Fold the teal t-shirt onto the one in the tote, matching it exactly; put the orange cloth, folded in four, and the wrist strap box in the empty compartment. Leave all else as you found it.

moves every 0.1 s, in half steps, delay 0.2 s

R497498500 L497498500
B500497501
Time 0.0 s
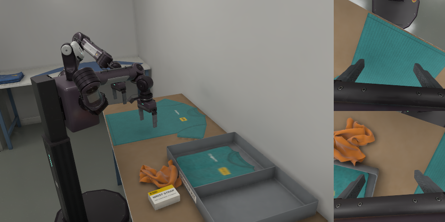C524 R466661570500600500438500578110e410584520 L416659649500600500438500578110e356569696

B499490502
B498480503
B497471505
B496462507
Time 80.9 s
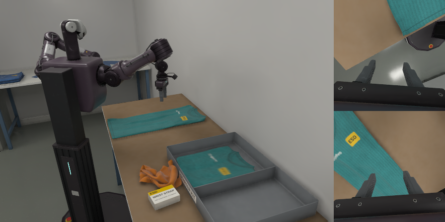C524 R486661653501600500468500405061e488568584 L373673714500600500468500405061e306566700

B525520417
B525520417
B525520418
B525520420
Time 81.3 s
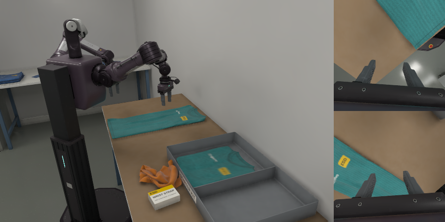C524 R491661634501600500445500417061e475568567 L397673721500600501445500416061e329566725

B524520422
B523519425
B522518428
B521517431
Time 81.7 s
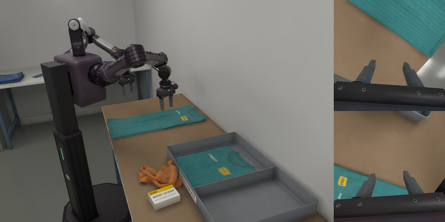C524 R490661616501600500426500433061e458568555 L421673723500600501426500432061e356566743

B519516436
B518515440
B516514445
B515513450
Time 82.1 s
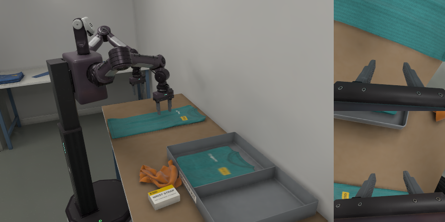C524 R486661600500600500414500449061e442568547 L441673720500600501414500449061e382566753

B513511457
B511510462
B509508468
B507507475
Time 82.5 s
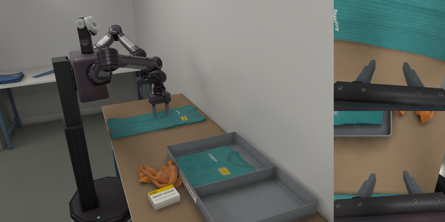C524 R482661590500600500407500463061e429568544 L454673715500600501407500462061e402566757

B505505482
B504503489
B502501495
hold
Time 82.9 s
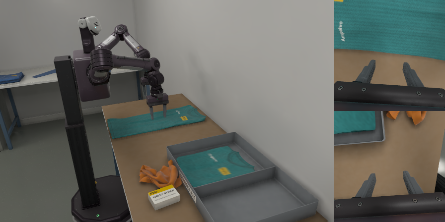C524 R479661585500600500405500469061e422568543 L460673712500600501405500469061e412566757

hold
hold
hold
hold
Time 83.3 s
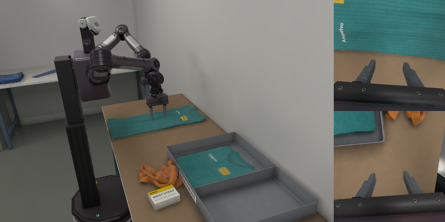C524 R479661585500600500405500470061e422568543 L461673712500600501405500469061e414566757

hold
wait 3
R496500501502502499500
R497502502503504500500
R496502505506506501500
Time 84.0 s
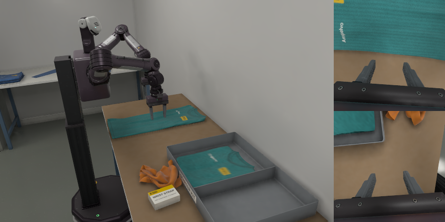C524 R479661585500600499405500470061e422568543 L461673712500600501405500469061e414566758

R495506506508508501500
R496510508510510500500e498530484
R497512512513512500500e497540480
R495514519517514502500e495540481
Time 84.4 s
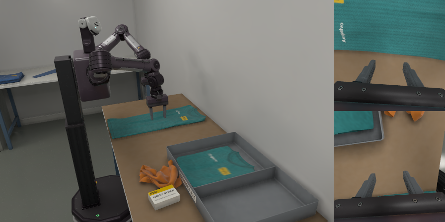C524 R479662586500600504403501474061e421570541 L461673712500600501405500469061e414566757

R494518525518516504500e498544481
R495520532520514502500e503556485
R495522542521514504500e506560485
R495522552523512507500e514566489
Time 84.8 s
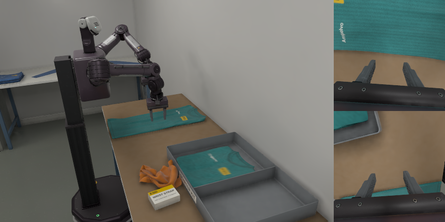C524 R478666590499599516401502485061e419579537 L461673712500600501405500469061e414566757

R497522561525510509500e519570492
R497520574525508509500e526572498
R494516583523506510500e535572503
R493512592520502510500e543570512
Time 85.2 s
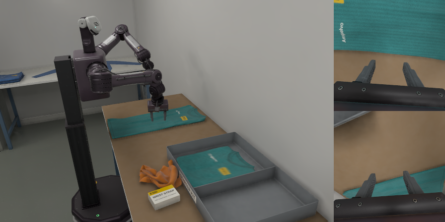C524 R478671601497594533400499494061e421592534 L461673712500600501405500469061e414566758

R491508599520498510500e549562518
R489504603519496511500e554552527
R485498605513492510500e565546538
R481496603509488508500e567536544
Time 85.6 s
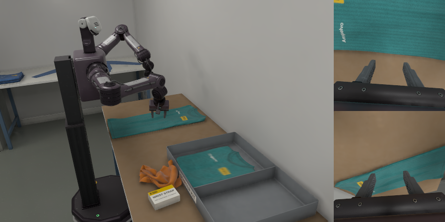C524 R477674621490587548400491495061e430606537 L461673712500600501405500469061e414566758

R478494598506486508500e569522550
R474492594502486506500e571508556
R472490585497484502500e571496562
R471492573492484499500e569484566
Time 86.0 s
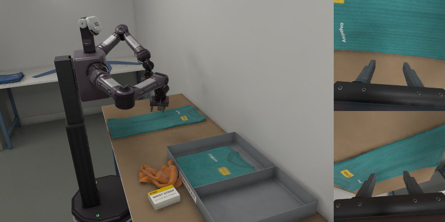C524 R474674643479582554402485486061e444614546 L461673712500600501405500469061e414566758

R472496562488484497500e562474566
R478498550486484495500e557460567
R484500538484486492500e550452565
R491500527480488490500e543446565
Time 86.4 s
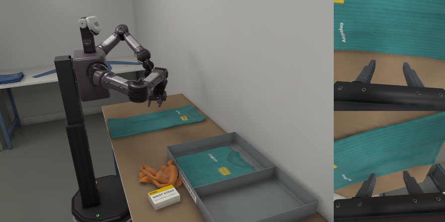C524 R468673660473585546405483475061e459611560 L461673712500600501405500469061e414566757

R498502517477490487500e534442567
R503502508478492484500e525444559
R510502500479496483500e516442556
R517502492479498483500e509442551
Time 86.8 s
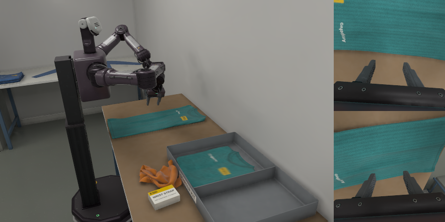C524 R467674666475592530406485468061e468599574 L461673712500600501405500469061e413566757

R520498487481498485500e504446548
R522496486481498485500e502450544
R522496486483500485500e498456540
R522494486486502485500e496464531
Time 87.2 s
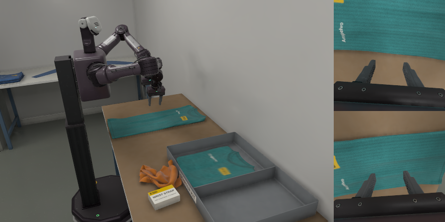C524 R470674665486598514406492468061e470586584 L460673712500600501405500469061e414566757

R520494487489502489500e495470526
R516494488491500492500e496476521
R510496490495500494500e497484515
R504496495496500495500
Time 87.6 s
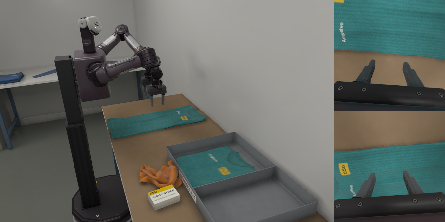C524 R476673662497600503405498469061e469577591 L461673712500600501405500469061e414566757

hold
hold
hold
hold
